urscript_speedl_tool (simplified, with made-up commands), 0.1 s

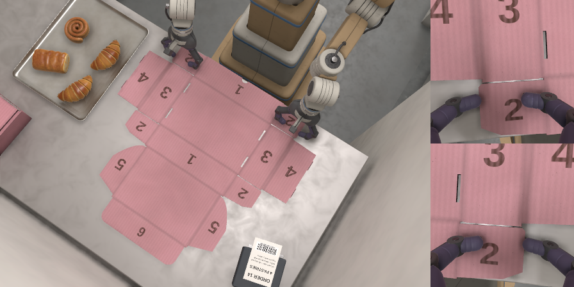R -113 1357 562, -7 96 -26, -84 8 53, 47, tips 0 -31 130, 0 32 131. L 218 1357 344, -21 96 -17, -82 -8 57, 48, tips 0 31 130, 0 -33 131. Base. Camera 1360, -1 98 22, 100 1 0

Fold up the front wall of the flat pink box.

right: speedl(in_tool([-0.077, 0.039, -0.023, 0.00, 0.00, 0.00]), a=5)
right: rq_move(165)
right: set_thumb([0.000, 0.000, 0.000])
right: set_index([0.000, 0.000, 0.000])
left: speedl(in_tool([-0.077, 0.029, -0.028, 0.00, 0.00, 0.00]), a=5)
left: rq_move(191)
left: set_thumb([0.000, 0.000, 0.000])
left: set_index([0.000, 0.000, 0.000])
set_base([0.000, 0.000, 0.00])
